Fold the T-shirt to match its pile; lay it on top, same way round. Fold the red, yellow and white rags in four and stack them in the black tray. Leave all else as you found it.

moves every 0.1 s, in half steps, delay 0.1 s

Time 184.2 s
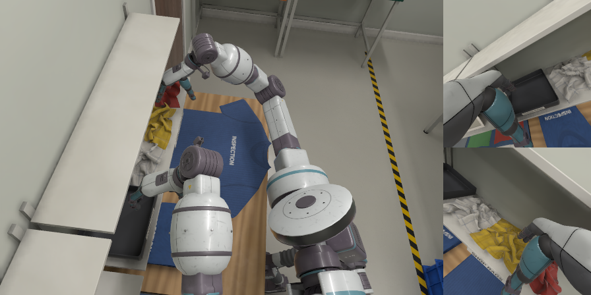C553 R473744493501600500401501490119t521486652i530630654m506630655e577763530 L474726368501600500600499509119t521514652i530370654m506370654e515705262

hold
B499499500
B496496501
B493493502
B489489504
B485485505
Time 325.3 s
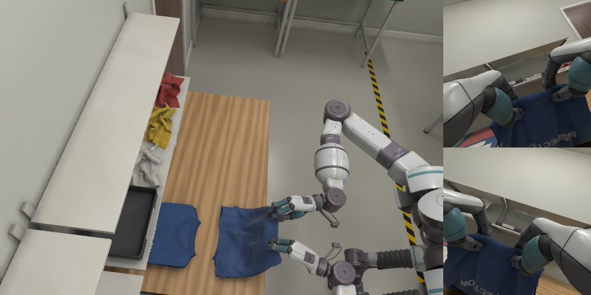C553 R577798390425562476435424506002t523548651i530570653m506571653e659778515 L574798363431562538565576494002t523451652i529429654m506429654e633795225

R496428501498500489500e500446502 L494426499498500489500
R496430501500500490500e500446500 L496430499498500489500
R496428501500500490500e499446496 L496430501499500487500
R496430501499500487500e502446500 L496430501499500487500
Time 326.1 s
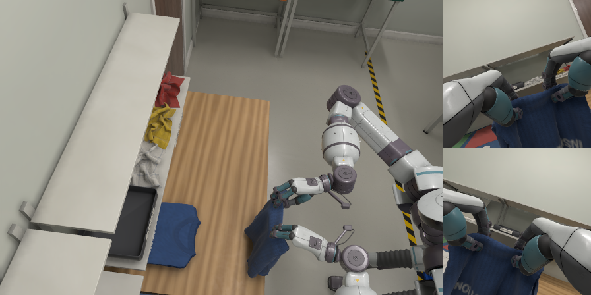C553 R575768390437573475423436508002t523548651i530570653m506571653e659755514 L573768363443573537577564492002t523451652i529429654m506429654e626772228

R498430500500500490500 L496428499498500489500
R498430500500500490500e502452492 L498430500498500489500
R498438502498500489500e502458490 L498438500498500489500
R498446502498500491500e502464490 L498446500500500492500
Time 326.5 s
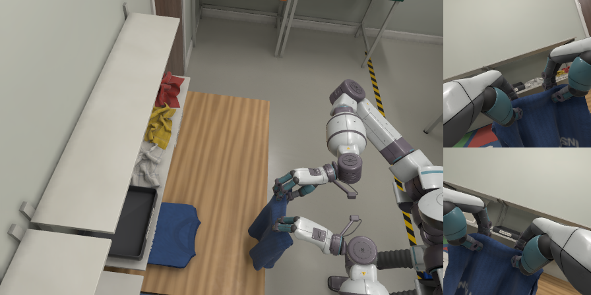C553 R575753390443578474418443508002t523548651i530570653m506571653e659746512 L572754363449578536582557492002t522451652i529429654m506430654e624762231

R498458502499500494500 L500456502499500494500
R500470500501500496500 L500472500499500496500
R500486500 L500486500
hold
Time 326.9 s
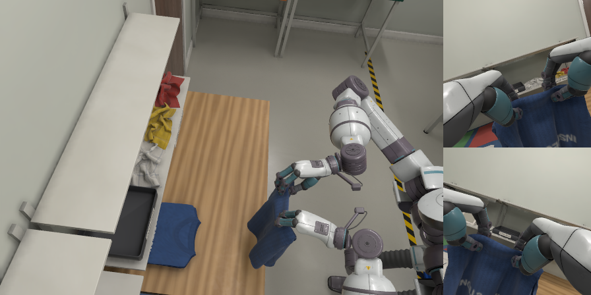C553 R575745391447580474416447508002t523548651i530570653m506571653e659742511 L572746363453581536584553491002t522451652i529429654m506430654e623758233

hold
L500500500
hold
hold
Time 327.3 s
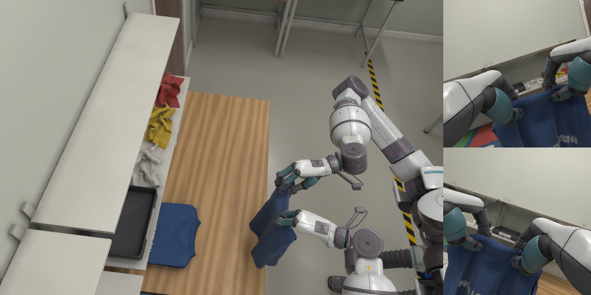C553 R575745390446580474416447508002t523548651i530570653m506571653e659742511 L572746363453581536584553491002t522451652i529429654m506430654e623758233

hold
hold
hold
hold
